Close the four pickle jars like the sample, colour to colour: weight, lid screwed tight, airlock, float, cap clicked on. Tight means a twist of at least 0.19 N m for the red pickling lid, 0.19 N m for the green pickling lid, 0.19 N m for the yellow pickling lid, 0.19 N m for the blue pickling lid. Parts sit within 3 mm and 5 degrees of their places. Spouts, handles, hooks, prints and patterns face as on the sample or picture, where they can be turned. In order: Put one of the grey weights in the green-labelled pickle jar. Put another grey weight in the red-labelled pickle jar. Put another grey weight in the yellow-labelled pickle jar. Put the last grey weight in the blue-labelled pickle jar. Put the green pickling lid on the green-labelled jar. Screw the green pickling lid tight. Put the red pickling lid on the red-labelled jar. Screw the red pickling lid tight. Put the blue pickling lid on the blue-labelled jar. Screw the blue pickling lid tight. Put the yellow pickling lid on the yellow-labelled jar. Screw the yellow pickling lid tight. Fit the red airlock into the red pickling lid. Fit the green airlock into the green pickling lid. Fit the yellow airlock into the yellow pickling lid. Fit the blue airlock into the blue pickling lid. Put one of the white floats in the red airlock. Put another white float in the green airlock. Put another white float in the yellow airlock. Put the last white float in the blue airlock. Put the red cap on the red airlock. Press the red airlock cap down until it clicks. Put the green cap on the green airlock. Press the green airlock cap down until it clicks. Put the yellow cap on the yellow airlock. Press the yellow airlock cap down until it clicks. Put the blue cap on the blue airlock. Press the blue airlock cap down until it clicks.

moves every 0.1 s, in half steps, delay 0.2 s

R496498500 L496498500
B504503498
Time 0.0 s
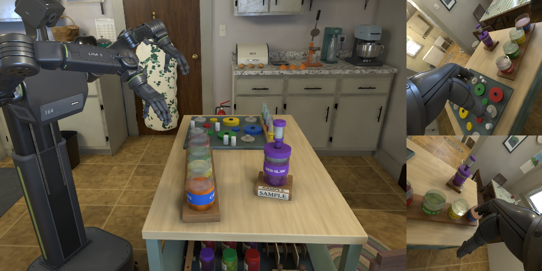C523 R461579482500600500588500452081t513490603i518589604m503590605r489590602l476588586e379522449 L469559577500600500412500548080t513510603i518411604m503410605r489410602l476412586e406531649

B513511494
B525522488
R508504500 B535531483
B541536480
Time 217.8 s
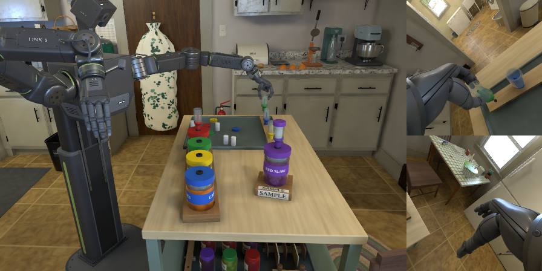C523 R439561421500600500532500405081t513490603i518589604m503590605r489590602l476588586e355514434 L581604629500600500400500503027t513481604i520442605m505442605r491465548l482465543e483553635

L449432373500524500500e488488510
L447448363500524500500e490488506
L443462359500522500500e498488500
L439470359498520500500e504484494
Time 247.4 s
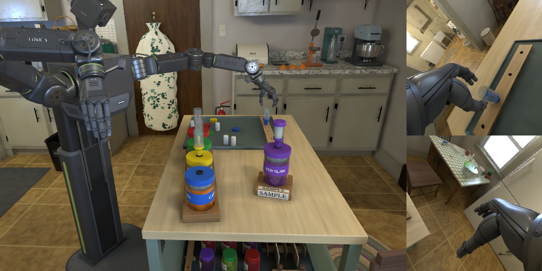C523 R439561421500600500532500405081t513490603i518589604m503590605r489590602l476588586e355514434 L581610610500600500413500549047t513490605i520431605m505431606r492467556l482467550e489554628

L494514494
L494526494
L494534496t500497499i500503500m500503499
L496538498t500495499i500505500m500506499
L496536500t500495500i500505500
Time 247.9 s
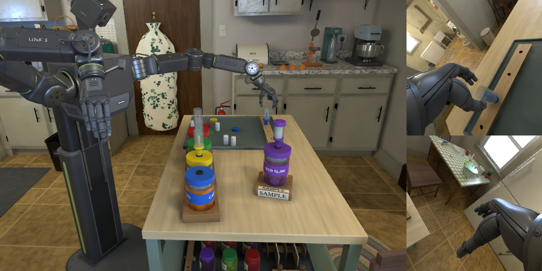C523 R439561421500600500532500405081t513490603i518589604m503590605r489590602l476588586e355514434 L581612610500600500413500549047t513490605i520431605m505431606r492467556l482467550e489555628

L498526500t500496500i500505500m500505500
Lt500496500i500505500m500504500
Lt500496500i500505500m500504500
Li500505500m500504500
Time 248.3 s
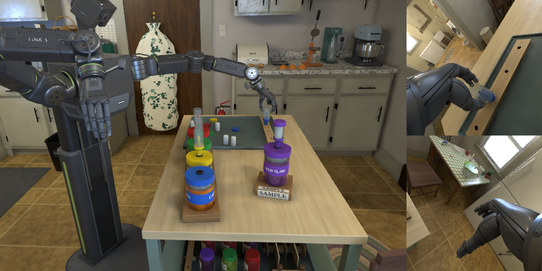C523 R439561421500600500532500405081t513490603i518589604m503590605r489590602l476588586e355514434 L581618610500600500413500549036t513485604i520436605m505437605r492467556l482467550e489557628

L496498500t500497500i500504500m500504500
Lt500501500i500505500m500499500
Lt500493499i499502499m500502499r500500499
Lt501484497i499505499m500506498r500500497l500500498
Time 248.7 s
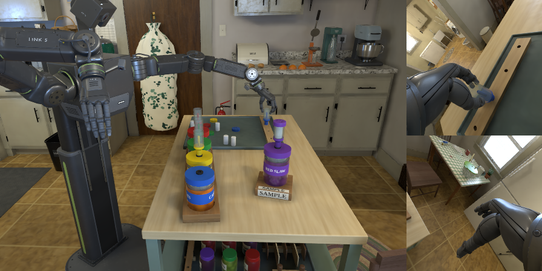C523 R439561421500600500532500405081t513490603i518589604m503590605r489590602l476588586e355514434 L581619610500600500413500549030t513483604i520441605m505441605r492467556l482467550e489558627

Lt502480495i499506498m500508497
Lt501486497m500506498
L498494500t501486497i499508498m499508498r500500498l500500498
L498482500t501485496r500500498
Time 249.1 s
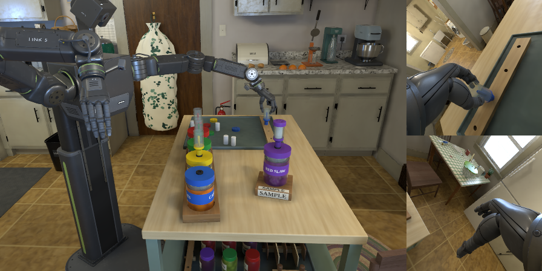C523 R439561421500600500532500405081t513490603i518589604m503590605r489590602l476588586e355514434 L581619610500600500413500549027t513481604i520441605m506441605r492467553l482467548e489558627

L498466498i499508498m499509497r500500498l501500498
L492448488t501484496i499509498r500500498l501499498
L483436472500502500500m500509497r500500498e486470516
L467430441500506500500t501483496r500500498l500500498e483466524
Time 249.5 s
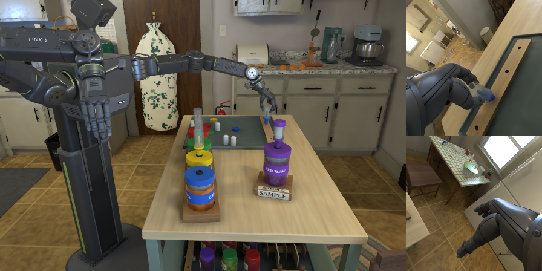C523 R439561421500600500532500405081t513490603i518589604m503590605r489590602l476588586e355514434 L581615610500600500413500548027t513481604i520442605m505441605r492467551l483467546e489556628

L452434411500510500500r500500498l500500498e477470529
L439442385500512500500t501481495i498510498m500510497e477476527
L433452374500514500500t502479494r499499499l500499499e486480516
L431460366498514500500i498510497
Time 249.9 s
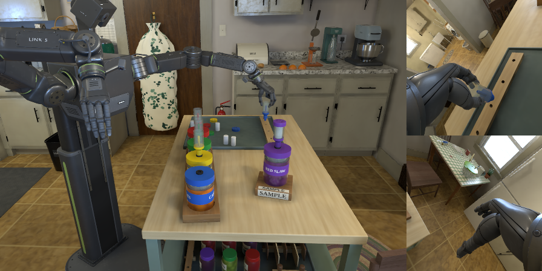C523 R439561421500600500532500405081t513490603i518589604m503590605r489590602l476588586e355514434 L577607601500600500414500551027t513481604i521442605m505441605r492467549l482466544e486553631

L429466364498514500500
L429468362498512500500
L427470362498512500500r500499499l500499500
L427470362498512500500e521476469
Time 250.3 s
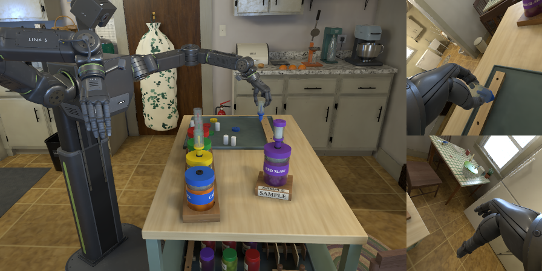C523 R439561421500600500532500405081t513490603i518589604m503590605r489590602l476588586e355514434 L566601581500600500418500557026t513481604i520442605m505442605r491466548l482465543e484550634

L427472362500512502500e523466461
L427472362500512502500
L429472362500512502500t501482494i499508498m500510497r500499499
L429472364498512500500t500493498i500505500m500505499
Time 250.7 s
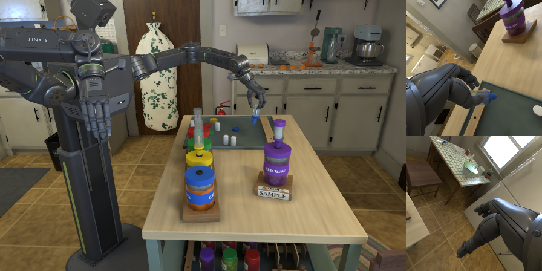C523 R439561421500600500532500405081t513490603i518589604m503590605r489590602l476588586e355514434 L556597560500600500421500562008t514469602i519449603m505447603r492465547l482464543e486547631

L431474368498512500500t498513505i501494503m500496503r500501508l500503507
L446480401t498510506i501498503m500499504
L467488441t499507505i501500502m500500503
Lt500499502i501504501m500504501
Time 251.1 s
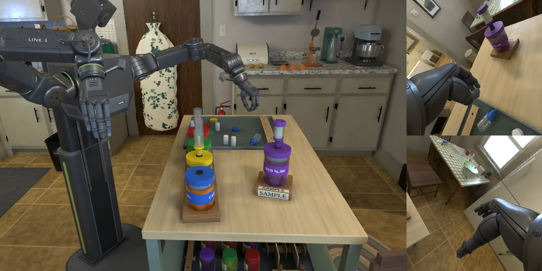C523 R439561421500600500532500405081t513490603i518589604m503590605r489590602l476588586e355514434 L545593540500600500425500566003t513466602i519450604m505451604r492466551l482466546e491541622

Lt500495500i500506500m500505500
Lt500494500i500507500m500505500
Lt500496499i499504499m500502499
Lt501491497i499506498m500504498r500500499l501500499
